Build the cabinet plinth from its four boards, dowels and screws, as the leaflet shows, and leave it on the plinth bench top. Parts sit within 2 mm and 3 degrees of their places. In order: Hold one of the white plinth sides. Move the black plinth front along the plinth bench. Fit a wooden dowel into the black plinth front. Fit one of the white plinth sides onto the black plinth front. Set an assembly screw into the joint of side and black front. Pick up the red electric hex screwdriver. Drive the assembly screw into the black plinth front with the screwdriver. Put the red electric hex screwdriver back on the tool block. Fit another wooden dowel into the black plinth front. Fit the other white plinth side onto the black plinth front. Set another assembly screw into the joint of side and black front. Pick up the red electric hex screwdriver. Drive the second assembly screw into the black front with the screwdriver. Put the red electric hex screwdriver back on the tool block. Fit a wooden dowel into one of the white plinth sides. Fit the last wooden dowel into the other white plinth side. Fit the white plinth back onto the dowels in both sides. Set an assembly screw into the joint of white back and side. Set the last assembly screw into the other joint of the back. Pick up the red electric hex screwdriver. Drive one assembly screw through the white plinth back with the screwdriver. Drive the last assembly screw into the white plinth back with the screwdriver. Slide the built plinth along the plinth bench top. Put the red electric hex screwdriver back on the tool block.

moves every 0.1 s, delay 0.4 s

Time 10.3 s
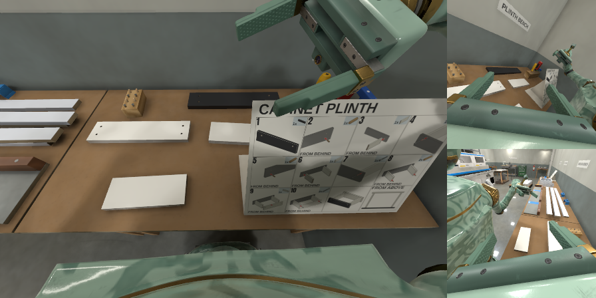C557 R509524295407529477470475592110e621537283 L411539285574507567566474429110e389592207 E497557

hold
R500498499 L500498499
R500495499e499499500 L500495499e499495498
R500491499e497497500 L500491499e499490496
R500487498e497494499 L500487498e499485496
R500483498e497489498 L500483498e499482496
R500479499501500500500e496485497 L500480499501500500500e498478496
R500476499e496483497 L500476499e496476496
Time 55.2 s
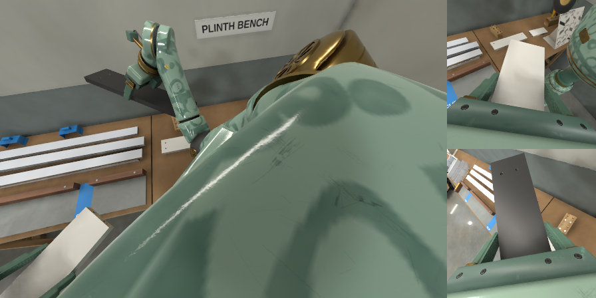C563 R425595356435576508540525588089e487598301 L406606232539565565586500449090e417565132 E442563

R506505499500507499500e507505494
R509510496500512498500
R511513494500515498500
R513515495500517497500e505509473
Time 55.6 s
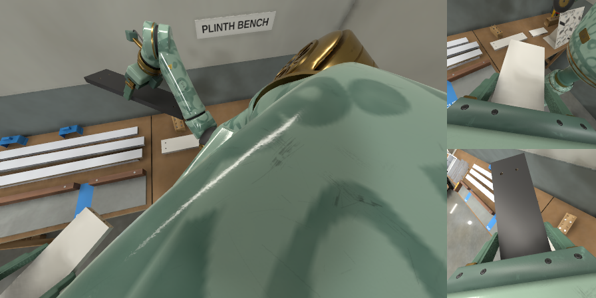C563 R425595356435576508540525588089e493600307 L406606232539565565586500449090e417565132 E442563

R514516496500518497500e512509480
R513516496500518497500e518510489
R514516495500517497500e521510494
R514516494500517497500e521509497
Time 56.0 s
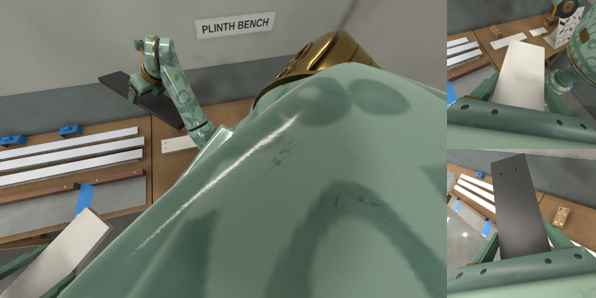C563 R429601355440578521557523579089e496603300 L406606232539565565586500449090e417565132 E442563

R514516494500517498500e520507498
R514516494499517498500e516505496
R514516494499517497500e514504498
R514515494500517497500e511503498
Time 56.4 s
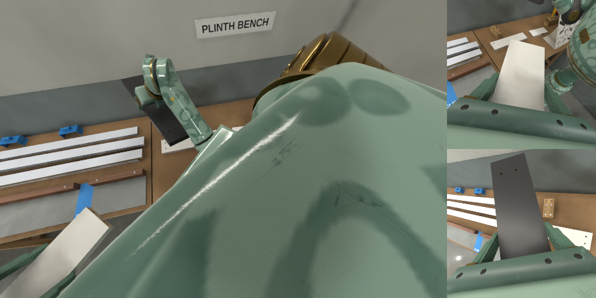C563 R434608353452580536578520559089e502607293 L406606232539565565586500449090e417565132 E442563

R514516494500518497500e511503500
R514516493499518498500e507502497
R514516493499517498500e505502496
R514515493500517497500e503501498
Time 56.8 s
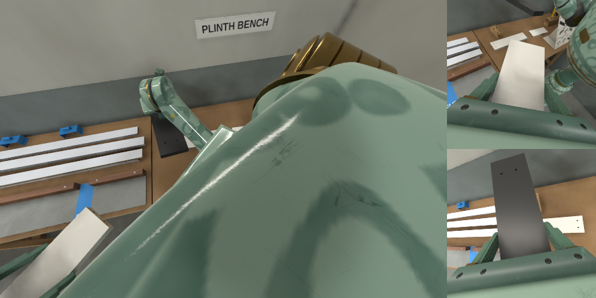C563 R441617350469582549593516532089e511610291 L406606232539565565586500449090e417565132 E442563

R514515493500518497500e502500497
R514515492500518498500e500500496
R514515492500518497500e500500498
R514515492500517497500e499500501
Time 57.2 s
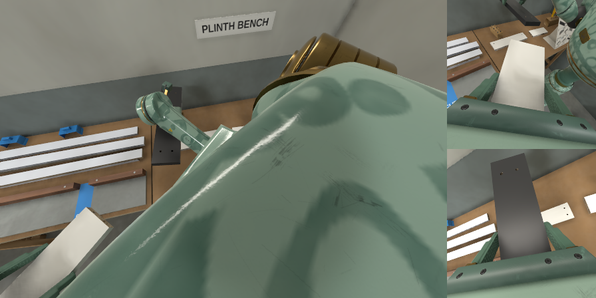C563 R446623348484583554599513509089e513611290 L406606232539565565586500449090e417565132 E442563

R514515492499517498500e498499498
R514516492499518498500e497499498
R514515491500518497500e497499502
R514515491500517497500e497500503
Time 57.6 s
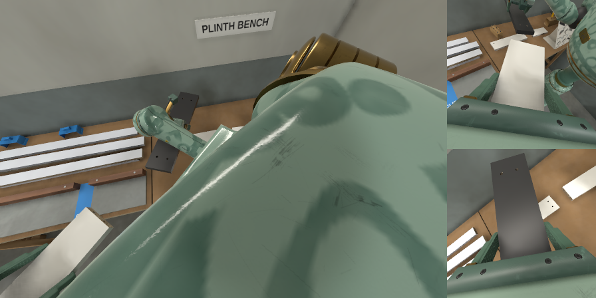C563 R452631344504582556598509480089e513611289 L406606232539565565586500449090e417565132 E442563

R514515491500517497500e496499502
R513515491500518498500e495499502
R513515490500518498500e494498499
R513515491499517497500e494498499
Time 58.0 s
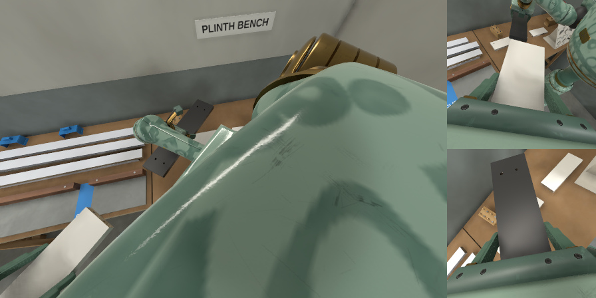C563 R459638341522582553589505454089e513611289 L406606232539565565586500449090e417565132 E442563

R513515490499517497500e495499502
R513515490500518498500e496499502
R513515490500518498500e495499500
R515519488500515498500e500500501
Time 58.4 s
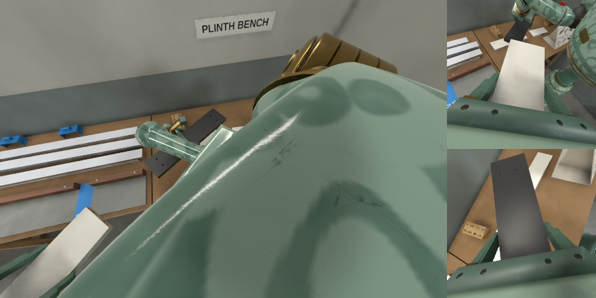C563 R465645337539581544572502431089e511610289 L406606232539565565586500449090e417565132 E442563

R520529485500507499500e515504502
R526538482500502499500e525506496
R529542481500500500500e525506489
R528542481e522504488
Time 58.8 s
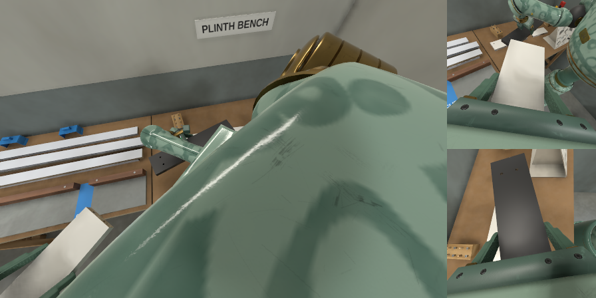C563 R470653333553579531551500414089e509610290 L406606232539565565586500449090e417565132 E442563

R527541481e519503490
R526539482
R523534484
R518525488
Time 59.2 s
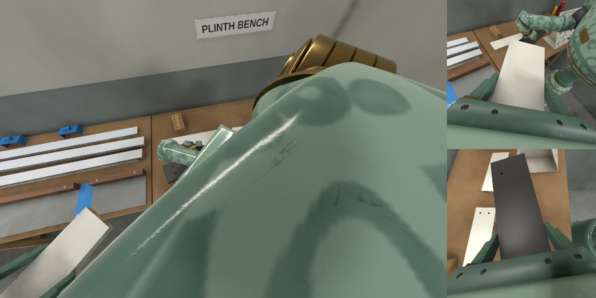C563 R481670325554579529547499412089e517612289 L406606232539565565586500449090e417565132 E442563

R509511494
R502501498
hold
hold
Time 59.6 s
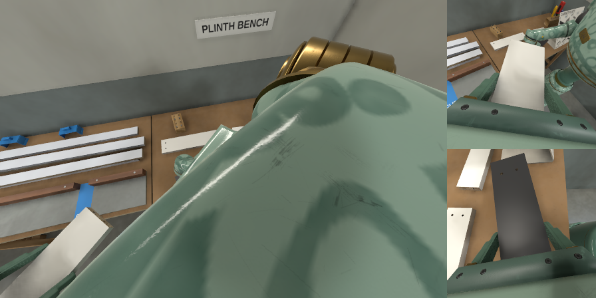C563 R492687318554579529547499412089e525613284 L406606232539565565586500449090e417565132 E442563

hold
R500504501
R499510502500501499500
R499513502
R499512502
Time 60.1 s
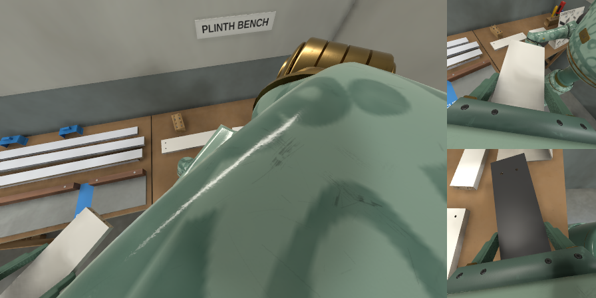C563 R493688317554579529548500412089e526613283 L406606232539565565586500449090e417565132 E442563

R500509501
R500507500
R500506500
R500506500
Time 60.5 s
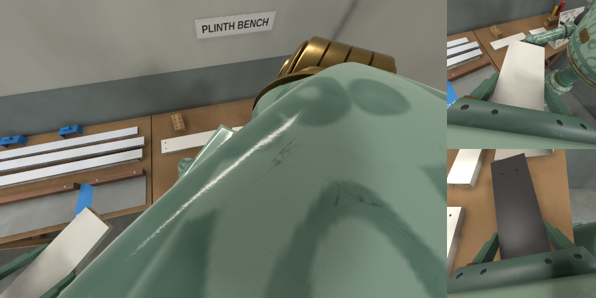C563 R493693318555579528547499412089e522612284 L406606232539565565586500449090e417565132 E442563

R499506500
R500505500
R500503499
R501501499
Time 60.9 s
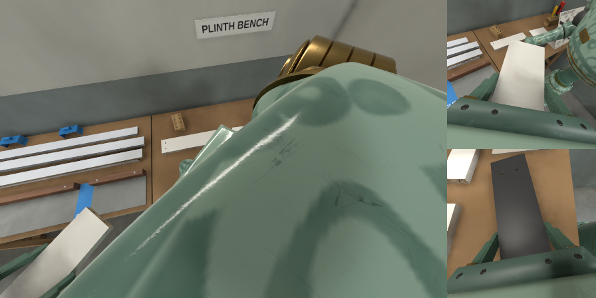C563 R493698319555579528547499412089e519612285 L406606232539565565586500449090e417565132 E442563

hold
hold
R501504499
R501506499
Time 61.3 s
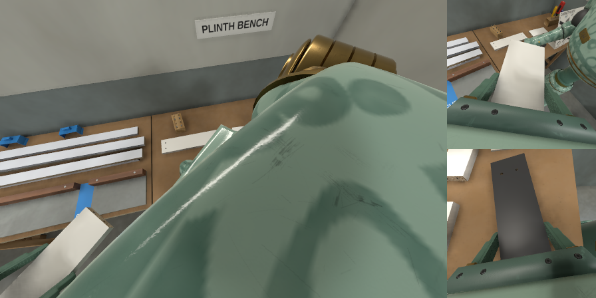C563 R493699319554579529547500412089e518612286 L406606232539565565586500449090e417565132 E442563

hold
hold
hold
hold
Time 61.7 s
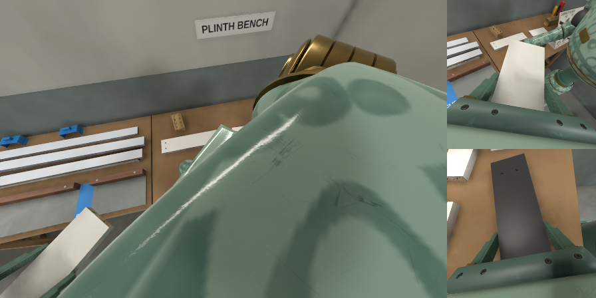C563 R492699319554579529547500412089e517612286 L406606232539565565586500449090e417565133 E442563

R502502500500499500500
R503499501500500500520
R503498501
hold
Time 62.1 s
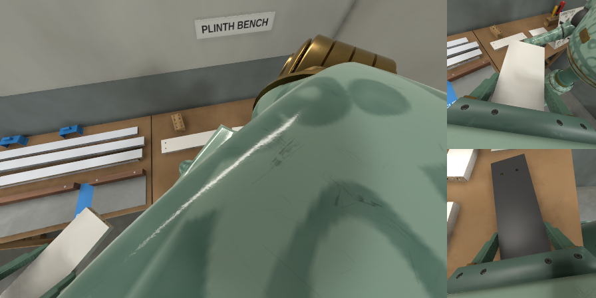C563 R492699319555579529547500412089e517612286 L406606232539565565586500449090e417565132 E442563

hold
R500498500e502500503
R497488499e507501501
R494476497e511501497
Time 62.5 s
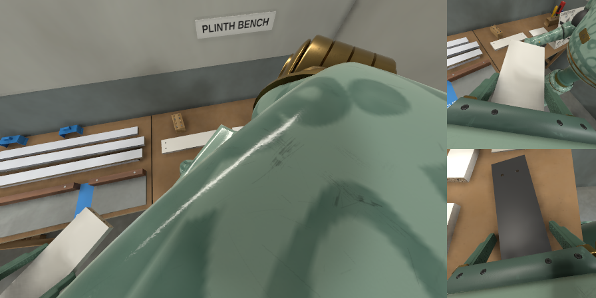C563 R494698319555579529546500411109e519612285 L406606232539565565586500449090e417565132 E442563

R493471496
R494472496
R496483497
R499494499
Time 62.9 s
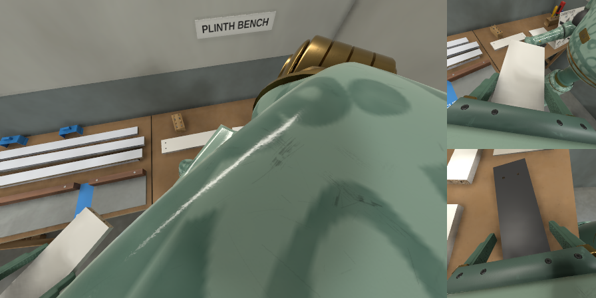C563 R493695318555579529547500412109e520612285 L406606232539565565586500449090e417565132 E442563

hold
hold
R493490509503505505500
R485480519505510511500
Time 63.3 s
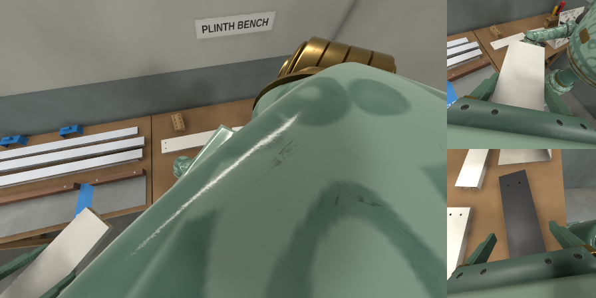C563 R490686317554579529547500412109e524612284 L406606232539565565586500449090e417565132 E442563

R481474526507514515500
R478470530508517517500e501501510
R477468531509518518500e498500511
R476467531509518518500e495499509
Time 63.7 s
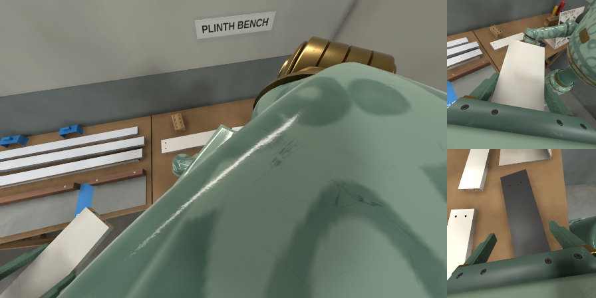C563 R487681321550582528540507408109e524613285 L406606232539565565586500449090e417565132 E442563

R476467532509517518500e492499508
R476467532509517518500e490499508
R476467532509517518500e488498508
R477467531508517518500e486497508
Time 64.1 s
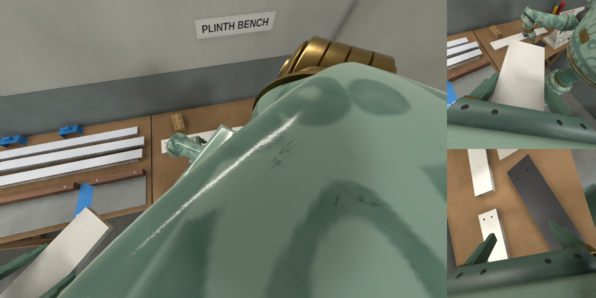C563 R478669332536589527514524404109e524613287 L406606232539565565586500449090e417565132 E442563

R479470528507515516500e486497507
R483476522506512513500e488498506
R491486512504507508500
R497495504
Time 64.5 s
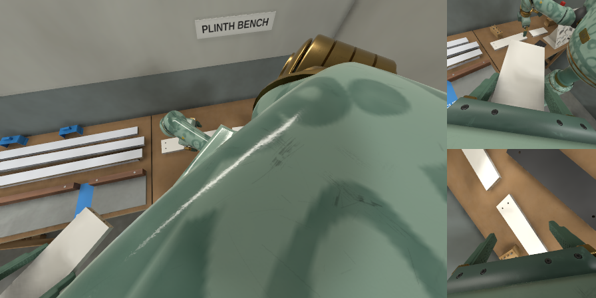C563 R468655347518593532481535408109e520612291 L406606232539565565586500449090e417565132 E442563

hold
hold
R501500500
hold
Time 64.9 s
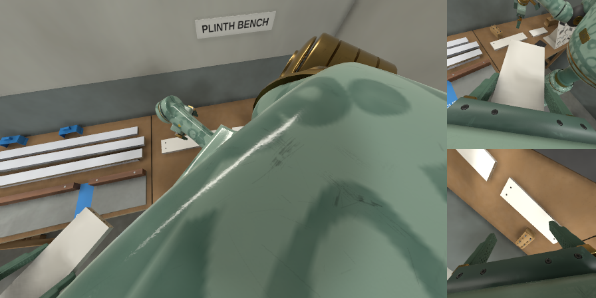C563 R462646354508593537461537415109e515611294 L406606232539565565586500449090e417565132 E442563

R501502500 L500501500
R501507500e500506500 L500506500e499503500
R500513500e500514500 L501512500e498509499
R500519500e500520500 L501518500e498515499
R500524500e500521499 L500523500e498518500
R501525500e500521499 L500525500e498519500
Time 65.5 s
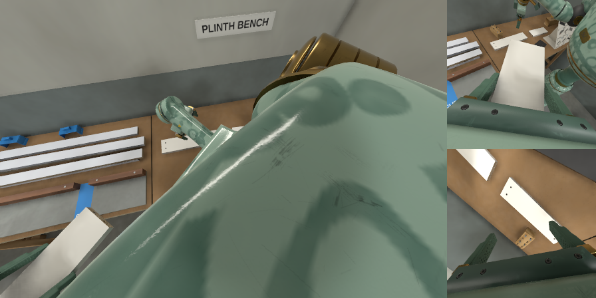C563 R462647354508593537462537415109e515611294 L406606232539565565586500449090e417565132 E442563

R501522500e500521500 L500522500e498518500
R500520500e500521500 L500519500e498518500
R500520500e500521500 L501519499e499518499
R500521500e500521500 L501520499e499518499
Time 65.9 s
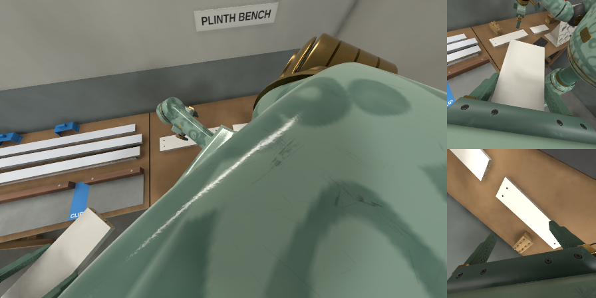C563 R462648354509593537462537415109e515610293 L407607232539565565586500449090e417562131 E442563

R501521500e500521500 L500520500e498518500
R501519500e500521501 L500518500e498518500
R500520500e499521500 L500520500e498518500
R500520500e499521500 L501520500e498518500
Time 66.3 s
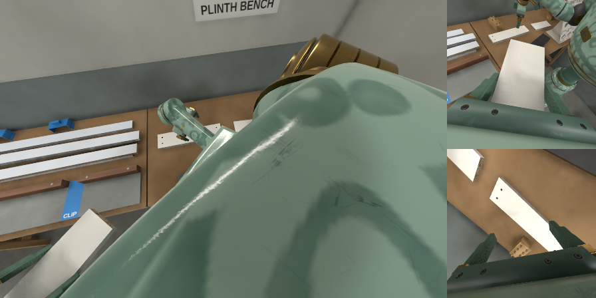C563 R463648354508593537462537415109e516610292 L407608231539565565586500449090e417561131 E442563

R500519500e499521501 L500518500e498517500
R500517500e500521501 L500516500e497515499
R500511500e499519502 L501511500e497512499
Re500510502
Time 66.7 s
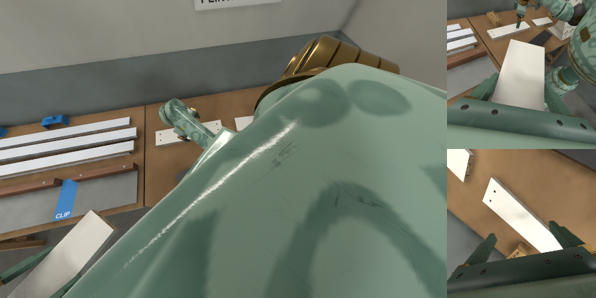C563 R464648353508593537462537415109e517611292 L409608230539565565586500449090e417561130 E442563

hold
R501500500 L500499499
hold
hold
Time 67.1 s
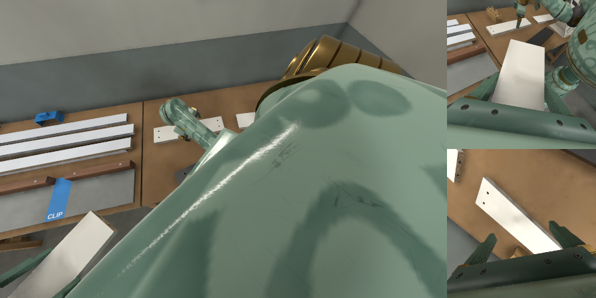C563 R465646352508593537462537415109e518611291 L410606230539565565586500449090e418559129 E442563

R492500487
R485500475
R482500471e493499489
R483500473e498500500
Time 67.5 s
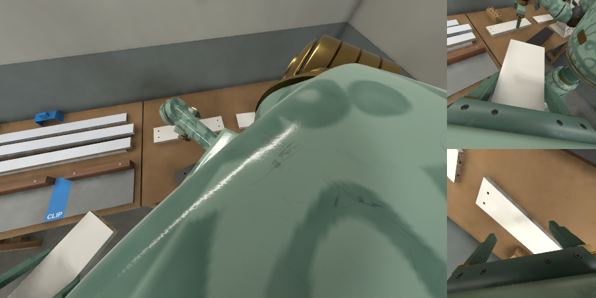C563 R465646352508593537462537415109e518612292 L410606230539565565586500449090e417559129 E442563

R490500484e500500504
R497500495e500500503
R500500500500500500500
hold
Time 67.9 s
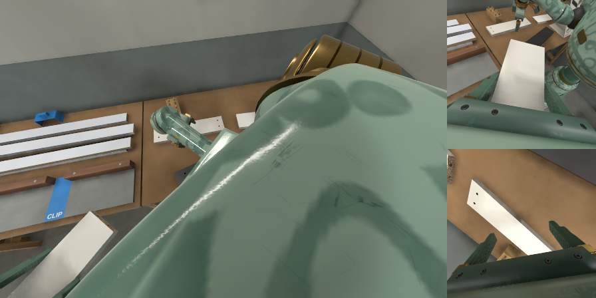C563 R458646341508593537462537415109e516611288 L410606230539565565586500449090e418559129 E442563

R501499502
R504497514
R508495528500500500496
R511493540
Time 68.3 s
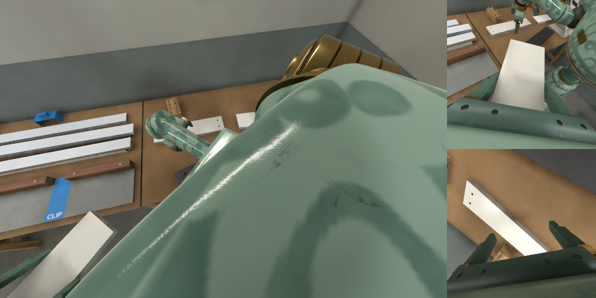C563 R457646339509592537462537415109e516611289 L410606230539565565586500449090e417559129 E442563

R513491546500500500485e501497530
R513490547e502495532
R513490548500501501486e500494529
R511491546501503504500e498494524
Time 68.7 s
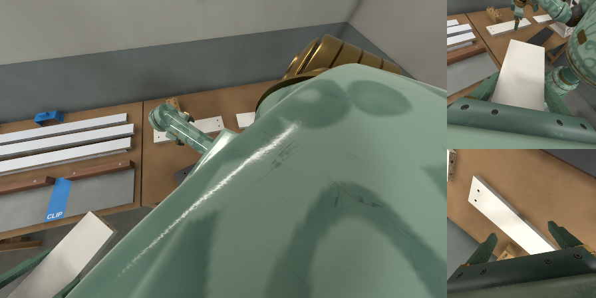C563 R460644351509592537462537415105e516611295 L410606230539565565586500449090e417559129 E442563

R510492544501506507485e498494519
R508492541502508510500e496495515
R506492540502510512485e494495512
R503493540502511513500e490493512
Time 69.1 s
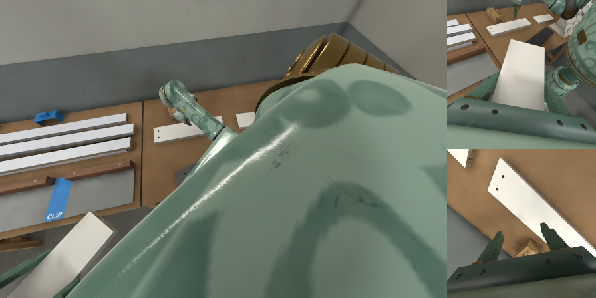C563 R465640371508593537459537416077e516608307 L410606230539565565586500449090e417559129 E442563

R498493539502512514485e487491512
R485496531503512514500e481491508
R472500520503511513488
R464503504502511513500
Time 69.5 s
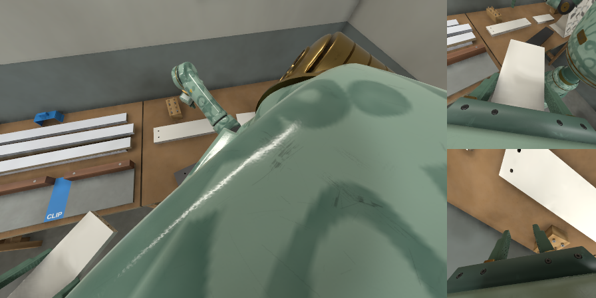C563 R468637387499593538445531423047e514606312 L410605230539565565586500449090e417559129 E442563

R460505492502512513500
R460507485503512513500
R462507483503511513500e473496472
R466506484502510512500e476495474
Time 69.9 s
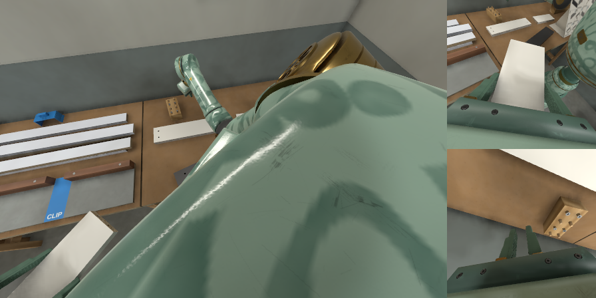C563 R458637399486590542425518436020e503602315 L410606229539565565586500449090e417559129 E442563

R472504487501508509500
R484502492501504505500
hold
hold
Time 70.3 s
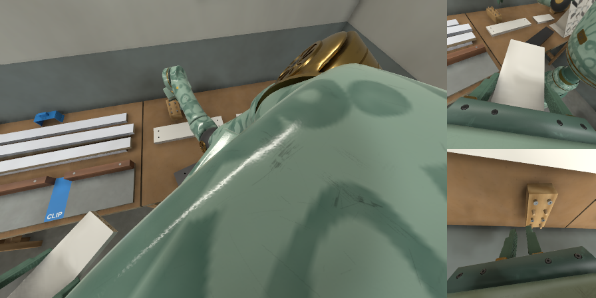C563 R441640393476584548413504450020e492600305 L410606230539565565586500449090e417559129 E442563

hold
R499509504
R498518507501500500500
R499519507
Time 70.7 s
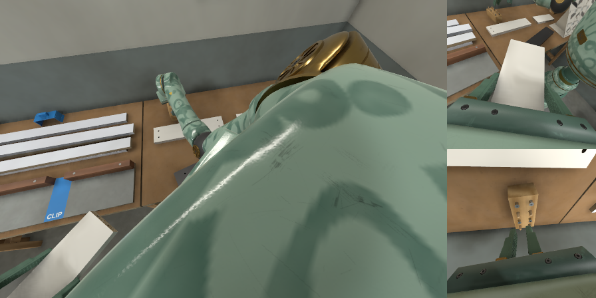C563 R437640391474583550411500454020e490599302 L410605230539565565586500449090e417559129 E442563

R500516505e494495501
R500511502
R499508500
R500508500
